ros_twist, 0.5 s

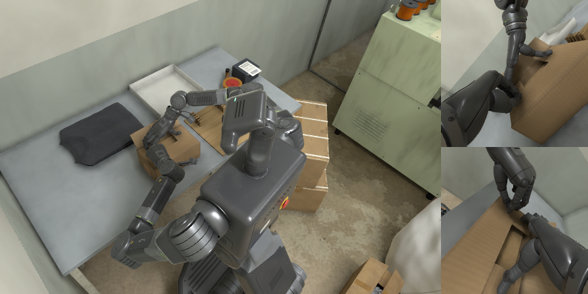R 513 -129 896, 1 1 -100, 16 99 1, 96, tips 16 -36 106, 21 130 107, 4 131 108, -13 131 105, -30 124 84. L 469 -43 919, 47 -7 -88, -80 38 -45, 0, tips 15 -44 122, 24 -50 125, 5 -50 125, -10 -42 60, -21 -40 54. Base. Camera -232 467 2049, 37 -51 -78, -77 -63 5

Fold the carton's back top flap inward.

right_twist: {linear: {x: 0.002, y: -0.001, z: 0.059}, angular: {x: 0.00, y: 0.00, z: 0.00}}
right_gripper: {position: 0.096}
right_thumb: {thumb_x: 0.000, thumb_y: -0.001, thumb_z: -0.002}
right_index: {index_x: 0.000, index_y: 0.000, index_z: 0.000}
right_middle: {middle_x: 0.000, middle_y: 0.000, middle_z: 0.000}
right_ring: {ring_x: 0.000, ring_y: 0.000, ring_z: 0.000}
right_little: {little_x: 0.000, little_y: 0.000, little_z: 0.000}
left_twist: {linear: {x: 0.001, y: 0.000, z: 0.000}, angular: {x: 0.00, y: 0.00, z: 0.00}}
left_gripper: {position: 0.000}
left_thumb: {thumb_x: 0.000, thumb_y: 0.000, thumb_z: 0.000}
left_index: {index_x: 0.000, index_y: 0.000, index_z: 0.000}
left_middle: {middle_x: 0.000, middle_y: 0.000, middle_z: 0.000}
left_ring: {ring_x: 0.000, ring_y: -0.002, ring_z: -0.006}
left_little: {little_x: -0.001, little_y: -0.001, little_z: -0.002}
cmd_vel: {linear: {x: 0.000, y: 0.000}, angular: {z: 0.000}}
